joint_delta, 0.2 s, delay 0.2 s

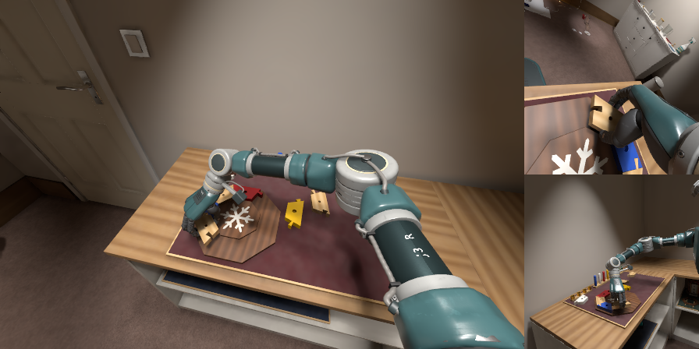R joints 83 4 -102 71 123 -59 -71, 460 191 66, 1 -1 -100, -58 81 -1, 48, tips 15 15 125, 24 77 125, 6 77 125, -10 43 56, -22 42 51. Torso joints 642. Base. Camera 136 4 607, 72 4 -70, 5 -100 0

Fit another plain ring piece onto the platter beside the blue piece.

R494499498499495506499485t503535491i499482497m500482495r500499500l500500501 B500500500
